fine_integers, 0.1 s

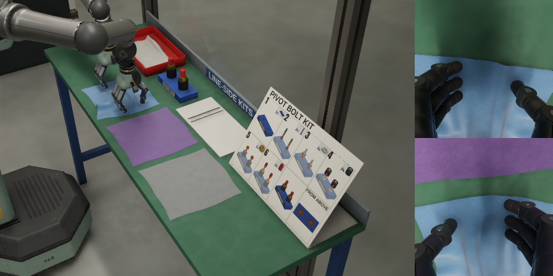R 443 -340 28, -1 0 -100, -100 6 1, 64, tips 0 -46 145, 23 35 147, 0 36 147, -23 36 146. L 448 -154 29, -1 1 -100, 100 -5 -1, 65, tips 0 46 145, 23 -36 147, 0 -36 147, -23 -37 147. Base. Camera -166 -1887 1224, 40 65 -64, 85 -52 0
44336,-33968,2792,21446,-22853,-94,6388,0,-4596,14531,2303,3468,14665,0,3562,14653,-2303,3635,14647,44783,-15377,2858,-22668,-21638,4,6480,0,4607,14538,2303,-3647,14691,0,-3642,14698,-2303,-3651,14691,0,0,0

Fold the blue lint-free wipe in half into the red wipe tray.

44330,-33969,2784,21445,-22853,-93,5069,0,-3589,14531,2303,3183,14664,0,3222,14653,-2303,3284,14646,44782,-15371,2845,-22668,-21638,5,5187,0,3611,14537,2303,-3300,14690,0,-3296,14697,-2303,-3156,14690,-9,3,0
